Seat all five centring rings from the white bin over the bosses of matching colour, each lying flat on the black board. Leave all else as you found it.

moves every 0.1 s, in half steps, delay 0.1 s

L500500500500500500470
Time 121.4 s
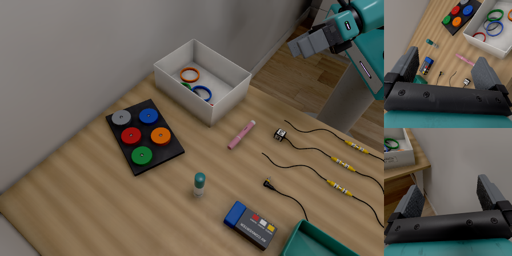C554 R552598494412542477459458581094 L564595378414547478514562578094

L496498501502498501500
L487496500506494502500
L475494498510490501500
L463492498516484503500
L454488500520478504500
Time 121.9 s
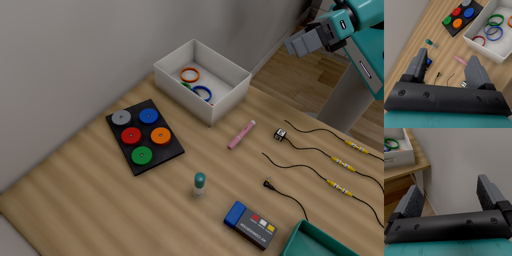C554 R552598494412541477459458581094 L560594378415547476509557582064

L448486500522476503500
L446486499524476504500
L446486499524476504500
L448486500522476503500
L448486498524476504500
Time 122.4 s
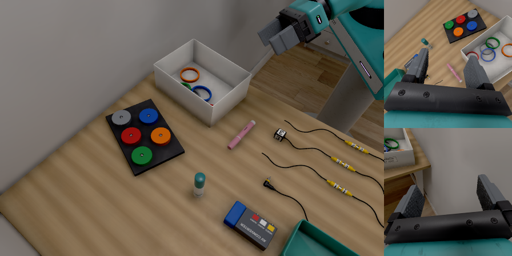C554 R552598494412541477459458581094 L545590378420551468487538592064

L448486498523476506500
L446488497523476506500
L448488498522476503500
L449488496522476503500
L450488498522478505500
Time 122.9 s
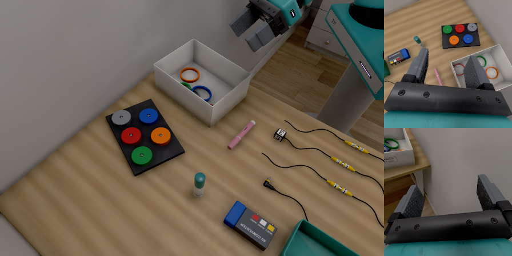C554 R552598494412541477459458581094 L531586377427556461464516592064

L454490498522478505500
L465492499518482504500
L475496498510488501500
L487496500506494502500
L496498501
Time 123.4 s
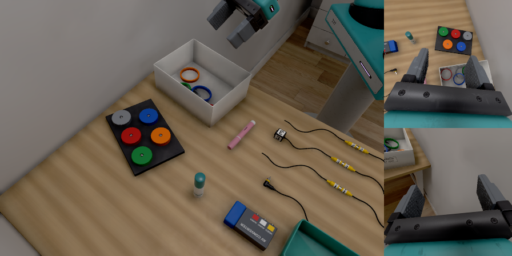C554 R552598494412541477459458581094 L521584377432561459449501586064

hold
hold
L498502499
L492514498501500498500
L484528493502500494500
L469550486505500491500
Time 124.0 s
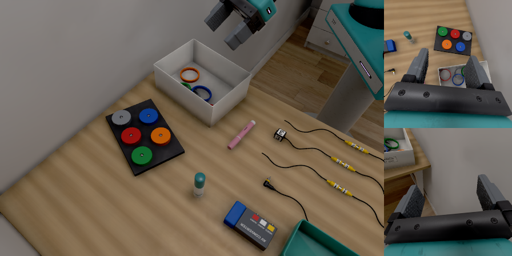C554 R552598494412541477459458581094 L519586376432561460449500586064

L457570482508500490500
L451584478508500488500
L449588477506500487500
L449588477506500487500
L446590478509500486500
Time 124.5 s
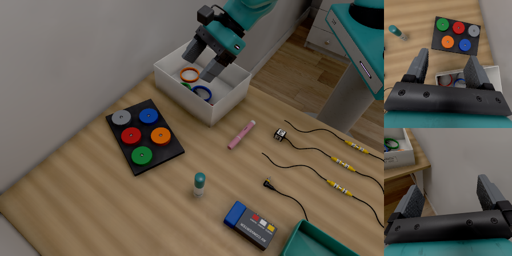C554 R553598494412541477459458581094 L507607371440571464449500586064

L447588476509502486500
L447592476508502488500
L449590477508500488500
L448588479508500488500
L450584479508500488500
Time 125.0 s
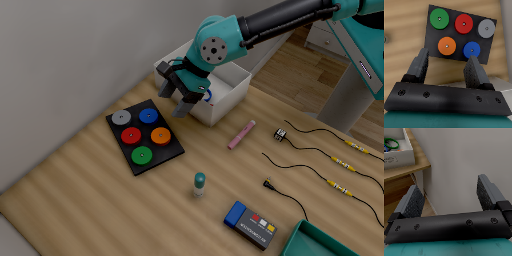C554 R552598494412541477459458581094 L492632365450581470449500586064

L454576481506500489500
L467558485504500493500
L478538491504500495500
L489514496
L498504499
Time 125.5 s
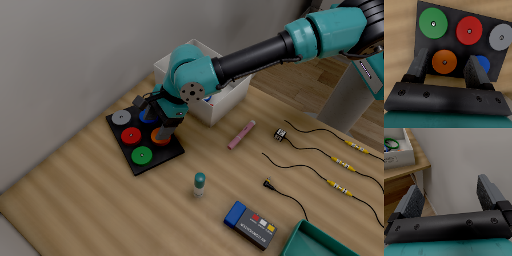C554 R552598494412541477459458581094 L482648361457587475449500586064

hold
hold
L500508500
L500516500
L503526499
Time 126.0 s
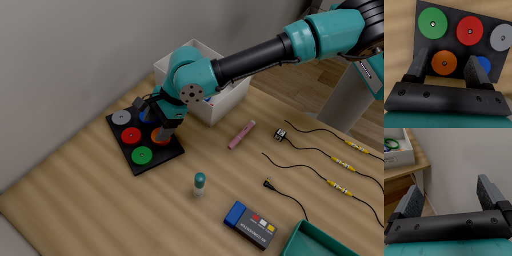C554 R552598494412541477459458581094 L482649361457587475449500586064

L503530499
L503530499
L501524498
L501516498
L500510500
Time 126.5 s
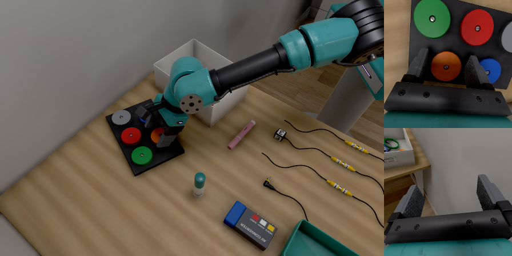C554 R552598494412541477459458581094 L482656360457587475449500586064

L499506502
hold
L500500500
L500500500500500500480
L500500500
hold
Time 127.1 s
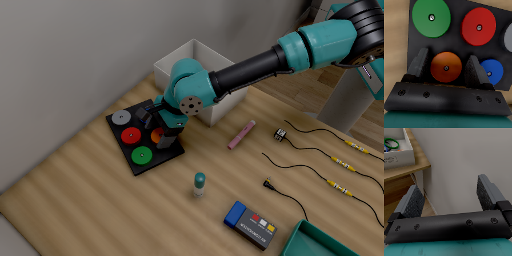C554 R552598494412541477459458581094 L482657360457587475449500586064

hold
hold
hold
L504498499500502500500
L508498496500506500500
L513498492500512500500
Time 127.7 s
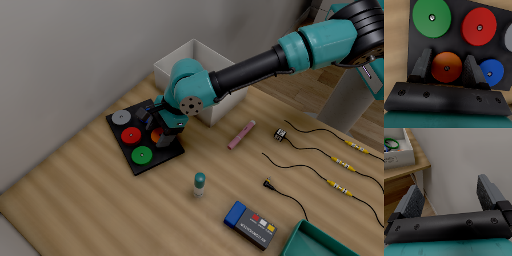C554 R552598494412541477459458581094 L483657360457587475449500586055

L519498487501518498500
L521496486500520500500
L519496487500518500500
L516496490500514500500
L511498493500510500500
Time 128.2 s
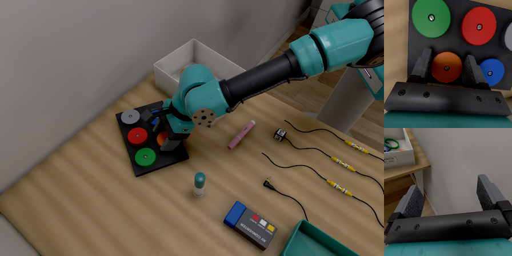C554 R552598494412541477459458581094 L487657357454587481463501593055

hold
L501498498502502501510
hold
L500498500500500500500
hold
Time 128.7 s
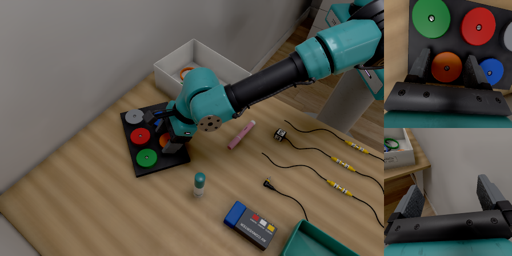C554 R552598494412541477459458581094 L488657356452586484468500595063

hold
hold
L500494500
L500484500
L501470503
L504460508500502500512
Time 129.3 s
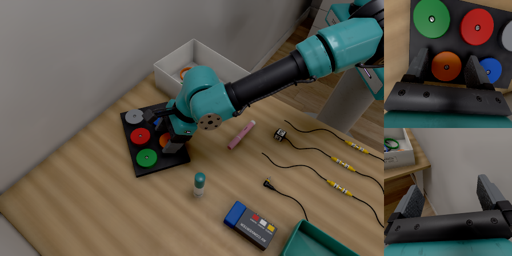C554 R552598494412541477459458581094 L488655356453587483467500595065

L510448522500508500500
L515440537498512499500
L524432554496518499500
L531432567496522499500
L536440577497526501500
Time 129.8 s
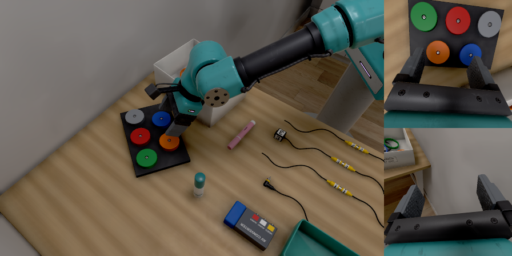C554 R552598494412541477459458581094 L492640364451586486476502597077

L538458584497528501500
L542478591496530499500
L544496596496532499500
L545508595496532499500
L544518592496530499500
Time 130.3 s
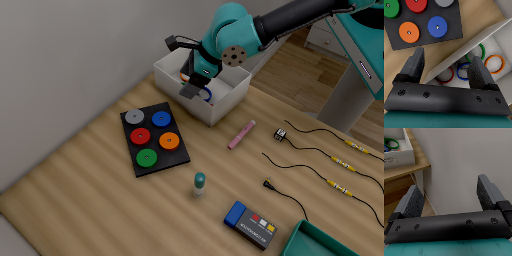C554 R552598494412541477459458581094 L503631388449586496503506600077

L537538573496524499500
L527552553498518499500
L513550530500510500500
L506540513500504500500
L501520503
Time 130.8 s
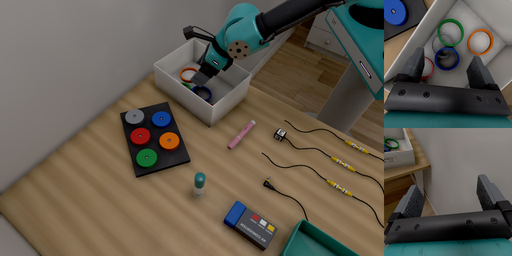C554 R552598494412541477459458581094 L512641406449586504523509597077

L500506500
hold
hold
L501514498
L503530499
L503546497
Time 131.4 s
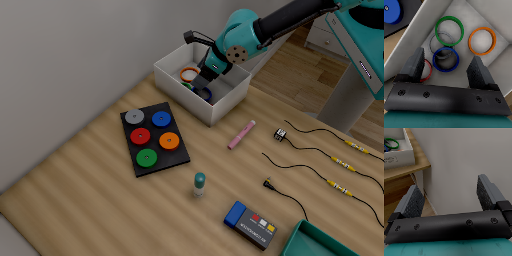C554 R552598494412541477459458581094 L512644406449586504523509597077

L503554497500502500500
L501552498
L500538500
L500524500
L500510500
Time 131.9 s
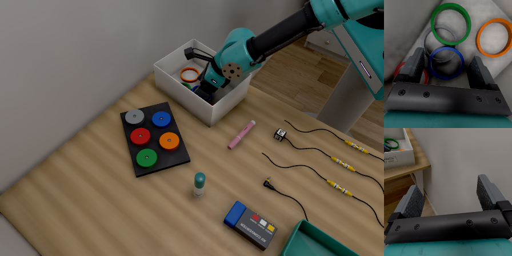C554 R552598494412541477459458581094 L512657405449586505524509597077

L500504500
hold
hold
L500500500500500500480
hold
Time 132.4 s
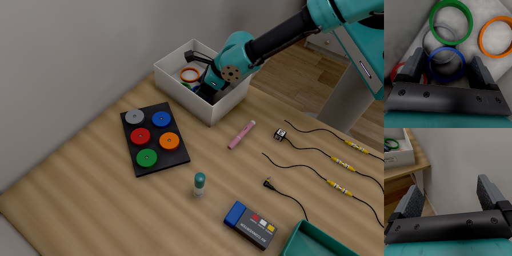C554 R552598494412541477459458581094 L512659405449586504524509597077

hold
hold
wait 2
L500492500
L500482500
L500462500
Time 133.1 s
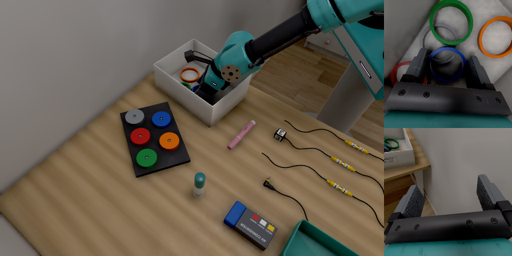C554 R552598494412541477459458581094 L512658405449586504524509597066

L500446500
L497428497500498500500
L492416493501496498500
L480420483501490496500
L468434469504482495500
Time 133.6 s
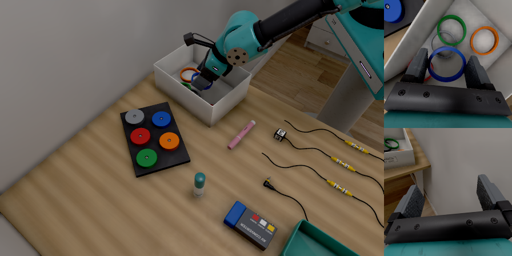C554 R552598494412541477459458581094 L512642405449586504522509597066

L455454456504474493500
L446474447505468491500
L441492443505466491500
L441500441503466490500
L445512444503466490500
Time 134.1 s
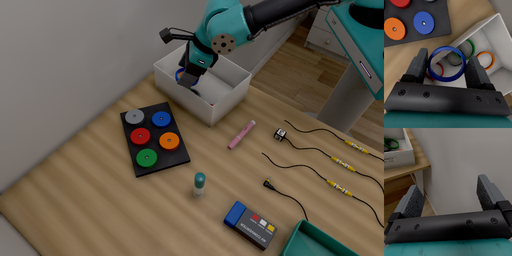C554 R552598494412541477459458581094 L499630392456590496498503600066

L447528449504466493500
L452552453504470493500
L459570457502474492500
L468574469501482496500
L478570478501486498500
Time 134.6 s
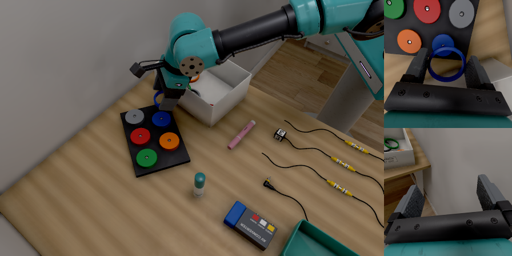C554 R552598494412541477459458581094 L486641378467594489469500595066

L490552486
L495532496500498500500
hold
L500504500
L500500500
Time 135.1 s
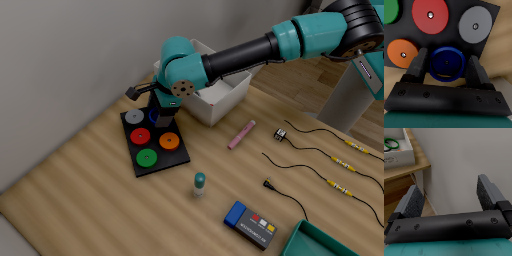C554 R552598494412541477459458581094 L482652375468594488463500593066

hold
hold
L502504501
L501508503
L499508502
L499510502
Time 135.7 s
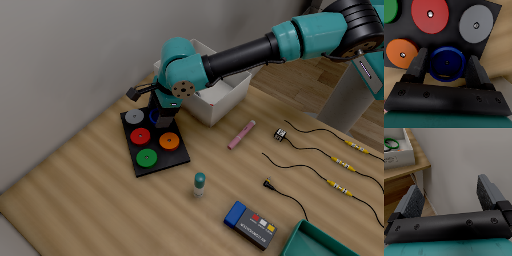C554 R552598494412541477459458581094 L482653375468594488463500593066

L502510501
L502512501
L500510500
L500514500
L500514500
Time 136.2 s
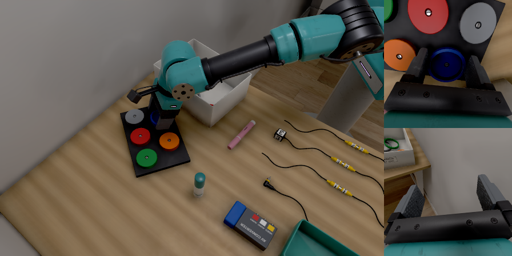C554 R552598494412541477459458581094 L482655376468594487463500593066

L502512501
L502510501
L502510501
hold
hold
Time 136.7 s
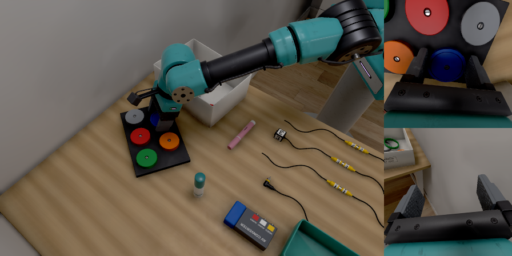C554 R552598494412541477459458581094 L482657376468594487463500593066

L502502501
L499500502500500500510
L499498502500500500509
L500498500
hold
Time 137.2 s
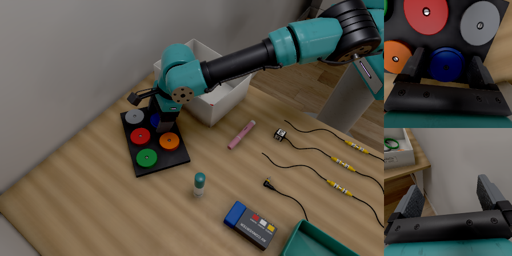C554 R552598494412541477459458581094 L482658376468594487463500593075

hold
hold
L500494500
L500486500
L500474500
L499464502
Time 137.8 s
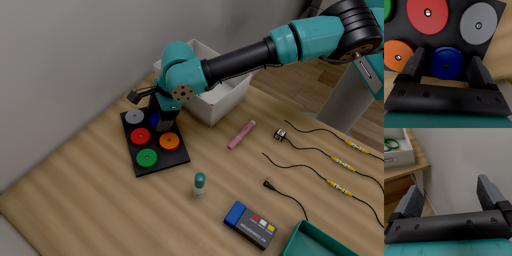C554 R552598494412541477459458581094 L482655376468594487463500593075

L502450507497498501500
L505442516492494504503
L512432529487488506500
L517430544484484510500
L521434551482482511500
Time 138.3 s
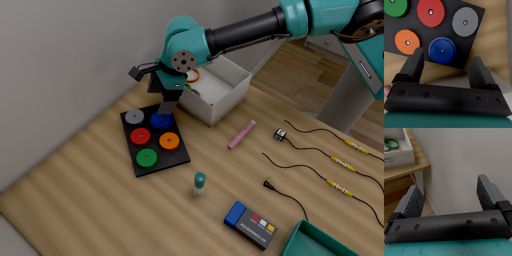C554 R552598494412541477459458581094 L484640381465591479457504590078

L524446556478482510500
L524462561477480512500
L526480561477478513500
L525502559477478512500
L523520558477480512500
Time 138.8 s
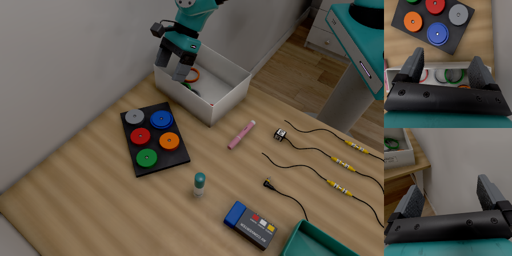C554 R552598494412542477459458581094 L491629396461580455440515578078

L520542549480484508500
L514554534487488506500
L508550520492492504500
L504534508
L501518503
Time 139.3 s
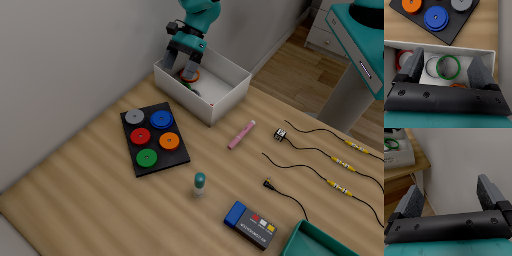C554 R552598494412541477459458581094 L495640406462571440430520568078

hold
L500500500
hold
L500502500
L500514500
L500530500
L500546500
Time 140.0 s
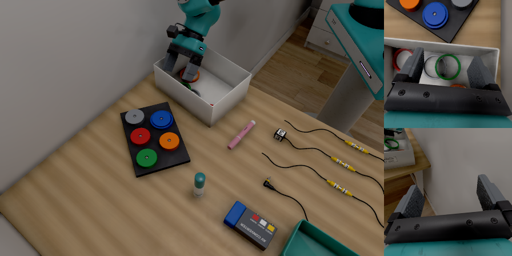C554 R552598494412541477459458581094 L495643406463571440430520568078

L502556501
L502550501
L500536500
L500524500
L500512500
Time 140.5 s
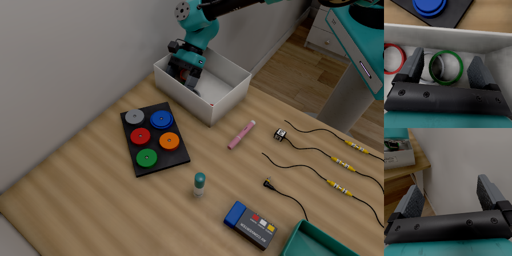C554 R552598494412541477459458581094 L495655406463571440430520568078

hold
hold
L500500500500500500478
hold
hold
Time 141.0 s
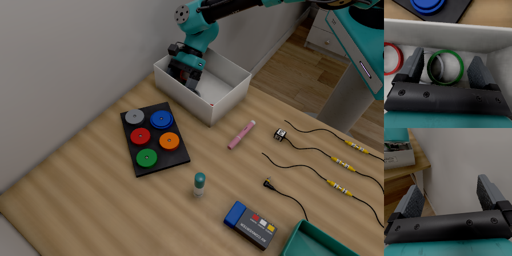C554 R552598494412541477459458581094 L495657406463571440430520568075

hold
hold
hold
L500492500
L502480501
L503462505
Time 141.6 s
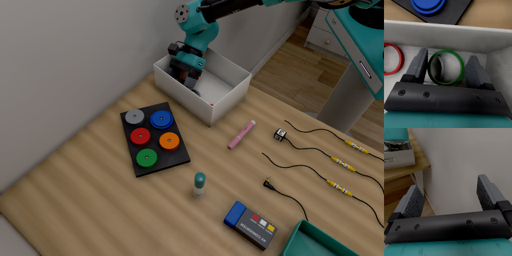C554 R552598494412541477459458581094 L495656406463571440430520568066

L506442508
L511424512
L513416511
L504422493
L493438464501500503500
